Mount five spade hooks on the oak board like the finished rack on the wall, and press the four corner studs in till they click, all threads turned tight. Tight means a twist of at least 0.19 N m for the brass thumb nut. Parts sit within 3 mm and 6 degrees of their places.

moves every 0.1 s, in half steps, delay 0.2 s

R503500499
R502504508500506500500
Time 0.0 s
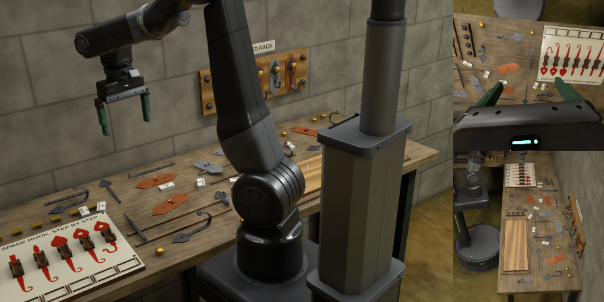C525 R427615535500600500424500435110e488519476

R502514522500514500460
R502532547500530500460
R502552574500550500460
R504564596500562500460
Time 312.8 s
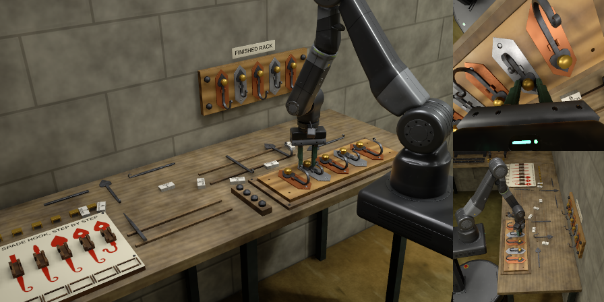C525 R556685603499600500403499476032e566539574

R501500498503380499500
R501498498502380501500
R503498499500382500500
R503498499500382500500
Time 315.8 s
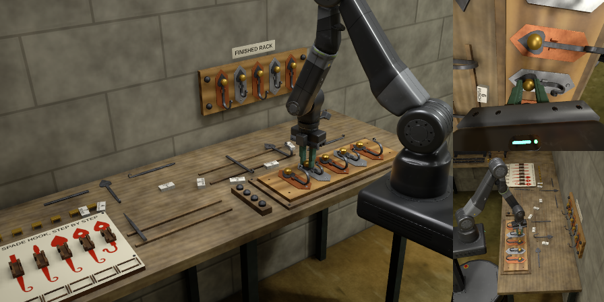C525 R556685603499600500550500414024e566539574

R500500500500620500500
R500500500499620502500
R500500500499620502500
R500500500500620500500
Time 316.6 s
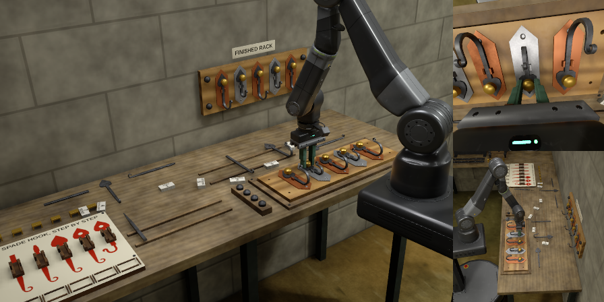C525 R556685603500600500405500470024e566539574

R500500500500620500500
R502500501500620500500
R502500501499620502500
R502500501499620502500
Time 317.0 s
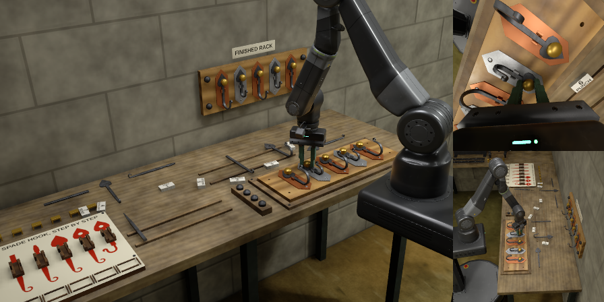C525 R556685603500600500417500556024e566539574

R502500501500620500500
R502500501500620500500
R502500501500620500500
R502500501500612500509
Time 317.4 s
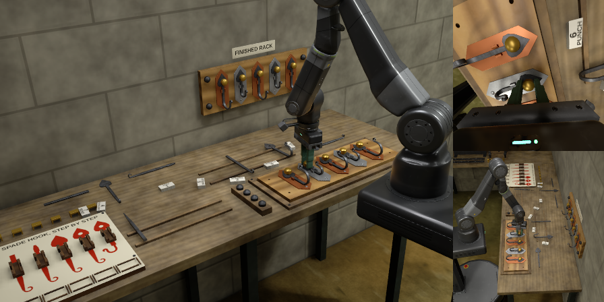C525 R556685603499600500492500600024e566539574

R502500501500570500500
R502500501500526500500
hold
hold
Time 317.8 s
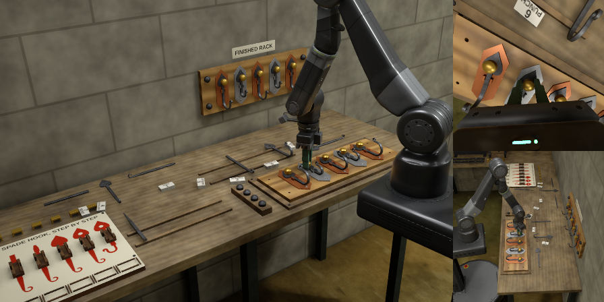C525 R556686603499600500545500589024e566539574

R501498498
R502498496500492500500
R502498496502454501500
R501500498502412501500
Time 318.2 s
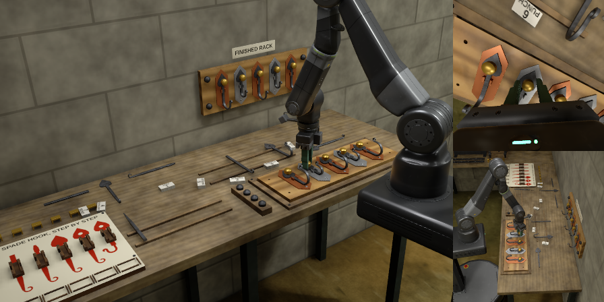C525 R556685603499600500543500590033e566539574

R501500498501394498500
R503498499501390498500
R503498499500390500500
R503498499500390500500
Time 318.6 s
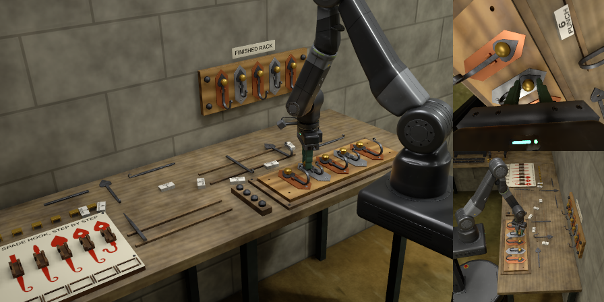C525 R556686603500600500472499596033e566539574

R501500498500390500500
R501500498500390500500
R500498500500390500500
R500498500502390501500
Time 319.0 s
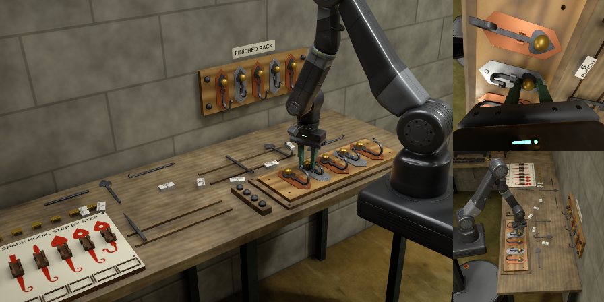C525 R556686603499600500411500545033e566539574

R501498498502390501500
R504500497501390498500
R503500499501390498500
R501500498500392500500
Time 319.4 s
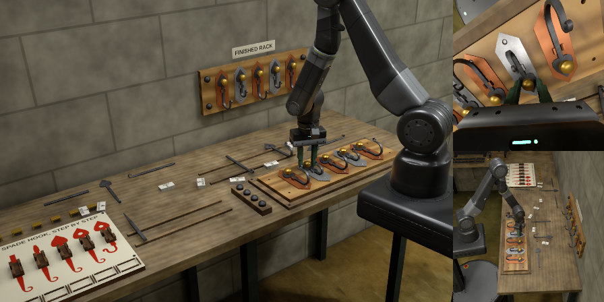C525 R556686603499600500406500465033e566539574

R501498498500392500500
R503498499500398500492
R502498501500434500500
hold
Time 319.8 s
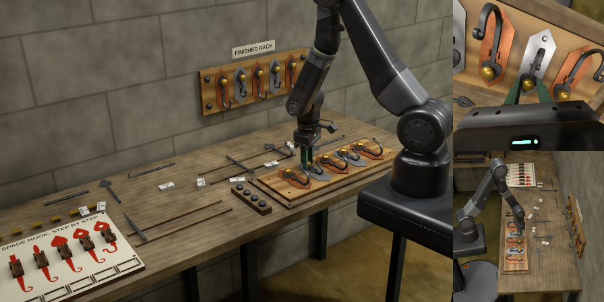C525 R556686603500600500460500408033e566539574

R501500498502496501492
hold
R500500500500502500492
hold
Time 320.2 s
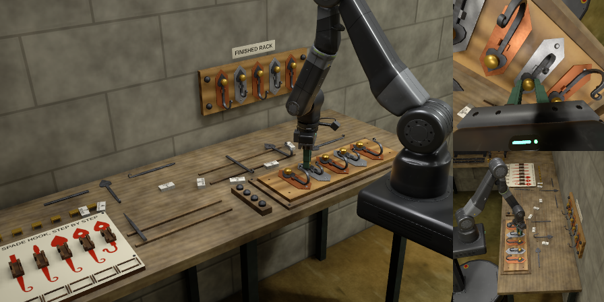C525 R556686603499600500470500405024e566539574

R500500500500500500500
hold
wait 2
R502500501500544500500
R502500501500588500500
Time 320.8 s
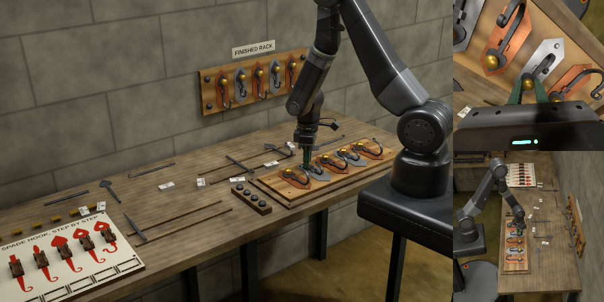C525 R556686603500600500470500405024e566539574

R500500500500604500500
R501500498500606500500
R501500498499606502500
R500500500499606502500
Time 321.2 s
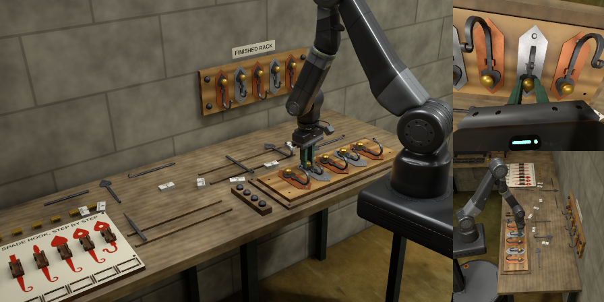C525 R556686603500600500415500447024e566539574

R500500500499606502500
R500500500500602500500
R500500500500576500500
R500500500500550500500
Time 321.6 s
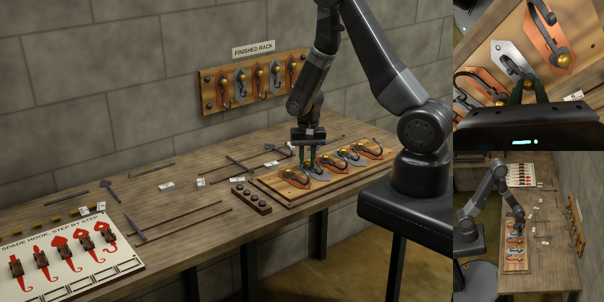C525 R556686603500600500403500522024e566539574

R500500500502538501500
R500500500502534501500
R500500500499524502500
R500500500499516502500
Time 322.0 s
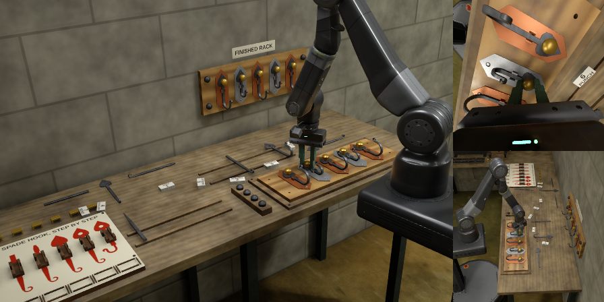C525 R556686603500600501415500553024e566539574

R500500500500512500500
R500500500502512501500
R500500500502512501500
R500500500500510500500
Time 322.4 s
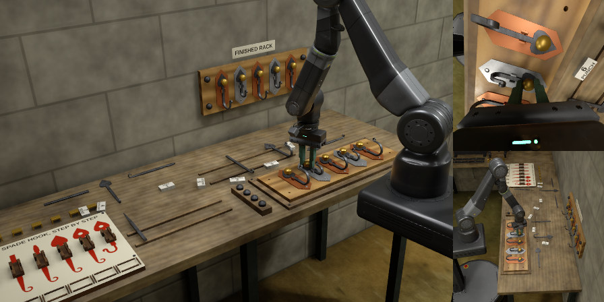C525 R556686603500600500421500561024e566539574

R500498500500510500500
R500498500499512502500
R500498500499512502500
R500498500502512501500
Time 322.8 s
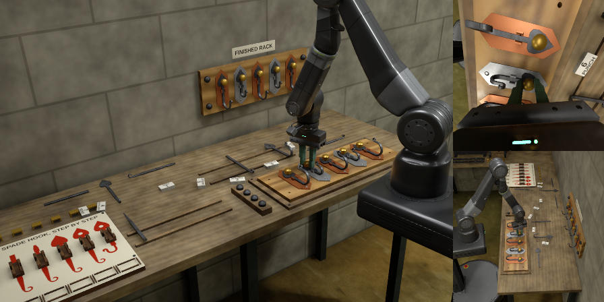C525 R556686603500600500426500568024e566539574

R500498500502512501500
R500498500500514500500
R500498500500522500500
R500498500500528500500
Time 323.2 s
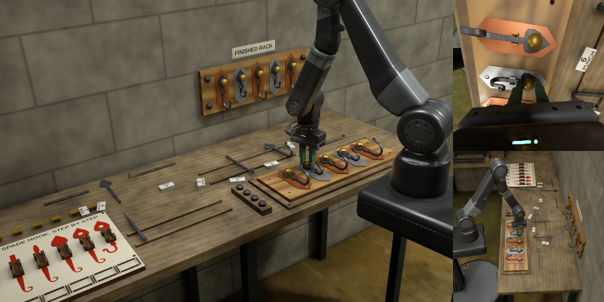C525 R556686603500600500433500574024e566539574

R501498498500492500500
hold
hold
hold
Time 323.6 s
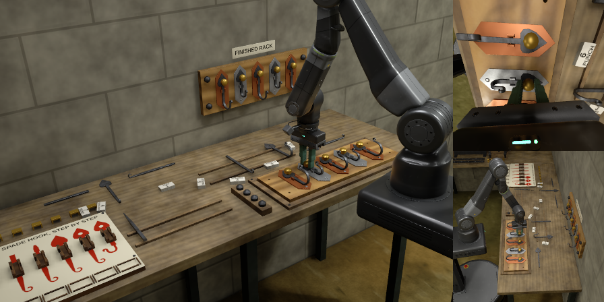C525 R556686603500600500434500575024e566539574

hold
R501500498500522500500
R501500498500544500500
R501500498500554500500
R501500498500556500500
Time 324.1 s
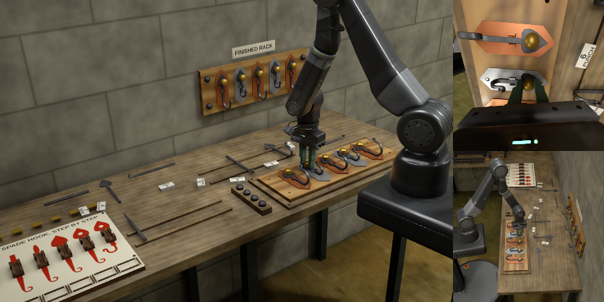C525 R556686603500600500442500582024e566539574

R503500499500558500500
R503498499500558500500
R503498499500558500500
R501498498500552500517
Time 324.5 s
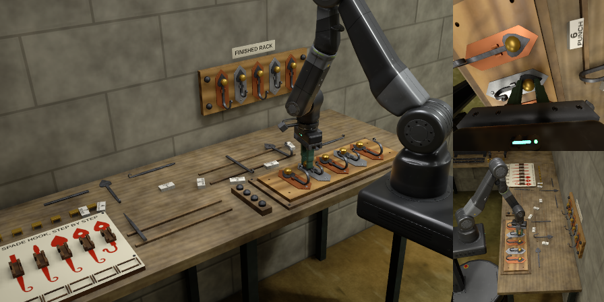C525 R556686603500600500480500598025e566539574

R501500498500532500500
hold
hold
hold
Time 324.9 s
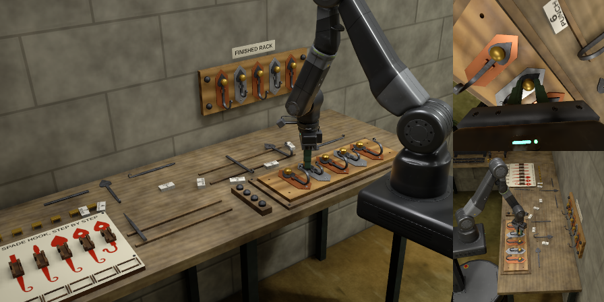C525 R556686603500600500510500600032e566540574

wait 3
R503484499
R499466497
R490444490502492501500
R472430480502478501494
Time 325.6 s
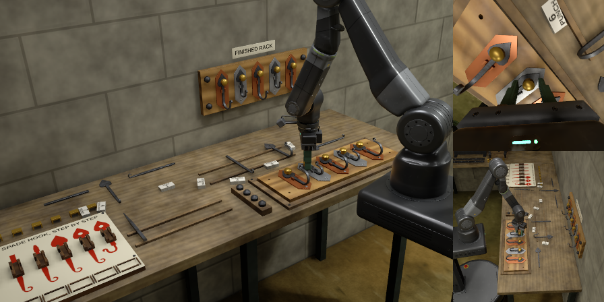C525 R556684603500600500510500600042e568537572

R443434462500452500500
R415448442500428500500
R399466431500418500500
R395482429499416502500
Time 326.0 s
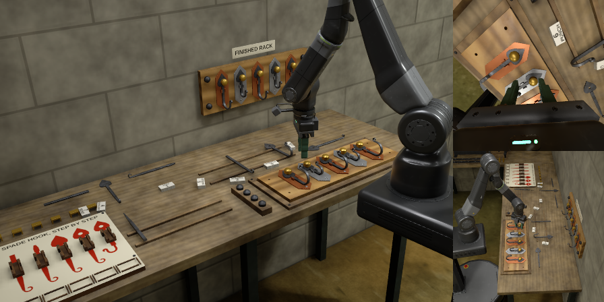C525 R547670597500600500484500599038e572530559

R394496431499416502500
R393504430500416500500
R394514428500418500500
R402526433499420502500
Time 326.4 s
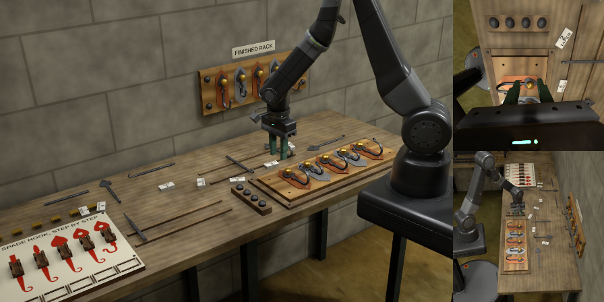C525 R524667582500600501429499570036e564532549

R425540450499436502500
R451550469499456502500
R478544486499478502500
R495530497
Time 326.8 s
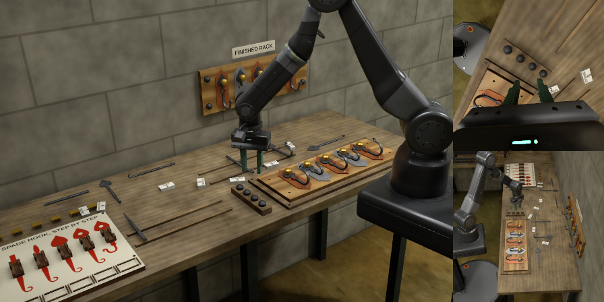C525 R505674569500600501403499525036e551540543

R502514501500500500500
hold
R503498499
hold
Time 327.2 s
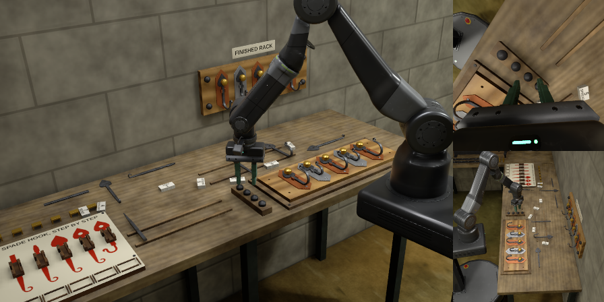C525 R503680568500600501402500519036e548543544

hold
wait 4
R503506499
R503514499
R503522499
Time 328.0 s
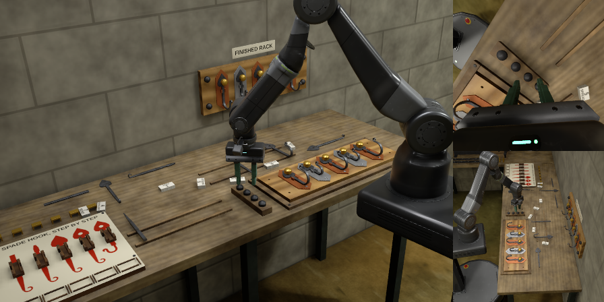C525 R503680568500600501402499519036e547543544

R503526499497498501500
R504526500
R504520502500500500500
R503514499
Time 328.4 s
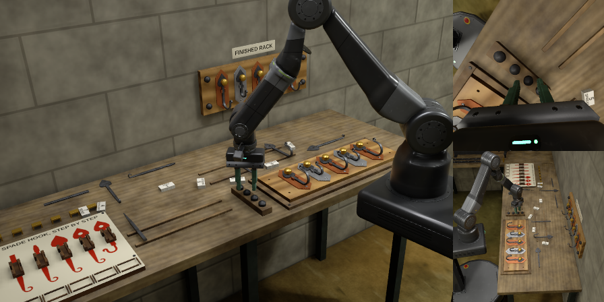C525 R503686567499600499402500518036e544547545

R501506498
R503502499
hold
R503498499500500500464
